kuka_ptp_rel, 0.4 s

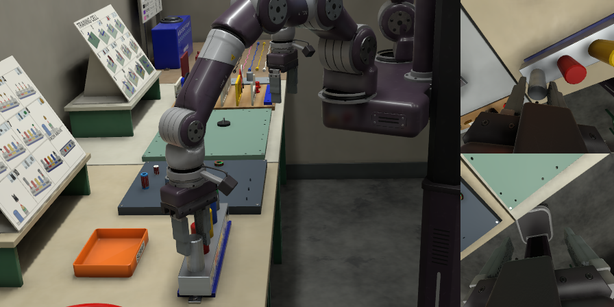R joints -20 9 34 111 0 26 20, 351 -80 155, 0 0 -100, 0 -100 0, 94. L joints 76 47 25 65 0 43 -89, 180 663 82, -1 0 -100, -23 -97 1, 40. Torso joints 806. Base. Camera -443 1526 648, 49 -80 -35, -86 -50 -6

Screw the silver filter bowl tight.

L: PTP_REL {A1 0.16, A2 -0.07, A3 0.06, A4 0.09, A5 0.55, A6 -0.02, A7 46.62}
